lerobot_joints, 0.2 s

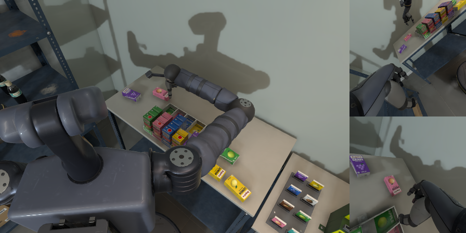R joints 79 49 -78 103 53 -76 62, 606 -225 130, 0 2 -100, 99 -12 -1, 37, tips 15 11 124, 15 83 126, 7 43 74, -10 40 66, -21 40 59. L joints 112 99 -103 127 106 -65 -21, 380 338 180, 0 0 -100, -67 74 0, 37, tips 15 -11 124, 15 -83 125, 6 -43 74, -10 -40 66, -22 -39 59. Torso joints 718. Camera -191 -190 877, 64 -4 -77, -8 -100 -1
{"right_j1.pos": 78.9, "right_j2.pos": 49.4, "right_j3.pos": -77.7, "right_j4.pos": 102.5, "right_j5.pos": 52.6, "right_j6.pos": -75.7, "right_j7.pos": 61.8, "right_grip.pos": 39, "right_thumb_x.pos": 15.1, "right_thumb_y.pos": 10.8, "right_thumb_z.pos": 124.3, "right_index_x.pos": 14.8, "right_index_y.pos": 82.8, "right_index_z.pos": 125.6, "right_middle_x.pos": 6.6, "right_middle_y.pos": 43.2, "right_middle_z.pos": 73.7, "right_ring_x.pos": -9.6, "right_ring_y.pos": 40.1, "right_ring_z.pos": 65.8, "right_little_x.pos": -21.1, "right_little_y.pos": 39.5, "right_little_z.pos": 59.1, "left_j1.pos": 112.5, "left_j2.pos": 98.7, "left_j3.pos": -102.8, "left_j4.pos": 126.8, "left_j5.pos": 105.7, "left_j6.pos": -64.6, "left_j7.pos": -21.1, "left_grip.pos": 38, "left_thumb_x.pos": 15.2, "left_thumb_y.pos": -11.2, "left_thumb_z.pos": 124.3, "left_index_x.pos": 14.8, "left_index_y.pos": -82.5, "left_index_z.pos": 125.4, "left_middle_x.pos": 6.5, "left_middle_y.pos": -43.3, "left_middle_z.pos": 73.9, "left_ring_x.pos": -10.1, "left_ring_y.pos": -40.4, "left_ring_z.pos": 65.7, "left_little_x.pos": -21.6, "left_little_y.pos": -39.1, "left_little_z.pos": 59.1, "t1.pos": 718.4}

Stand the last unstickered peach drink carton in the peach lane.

{"right_j1.pos": 79.1, "right_j2.pos": 39.8, "right_j3.pos": -80.9, "right_j4.pos": 91.4, "right_j5.pos": 46.5, "right_j6.pos": -81.5, "right_j7.pos": 75.3, "right_grip.pos": 39, "right_thumb_x.pos": 15.1, "right_thumb_y.pos": 10.6, "right_thumb_z.pos": 124.3, "right_index_x.pos": 14.8, "right_index_y.pos": 82.5, "right_index_z.pos": 125.6, "right_middle_x.pos": 6.6, "right_middle_y.pos": 43.4, "right_middle_z.pos": 73.4, "right_ring_x.pos": -9.6, "right_ring_y.pos": 40.1, "right_ring_z.pos": 65.8, "right_little_x.pos": -20.9, "right_little_y.pos": 39.5, "right_little_z.pos": 59.2, "left_j1.pos": 112.6, "left_j2.pos": 98.7, "left_j3.pos": -102.6, "left_j4.pos": 126.7, "left_j5.pos": 105.9, "left_j6.pos": -64.9, "left_j7.pos": -21.1, "left_grip.pos": 38, "left_thumb_x.pos": 15.3, "left_thumb_y.pos": -11.0, "left_thumb_z.pos": 124.3, "left_index_x.pos": 14.9, "left_index_y.pos": -82.7, "left_index_z.pos": 125.4, "left_middle_x.pos": 6.5, "left_middle_y.pos": -44.0, "left_middle_z.pos": 73.4, "left_ring_x.pos": -10.2, "left_ring_y.pos": -41.0, "left_ring_z.pos": 65.2, "left_little_x.pos": -21.3, "left_little_y.pos": -39.2, "left_little_z.pos": 58.5, "t1.pos": 716.4}
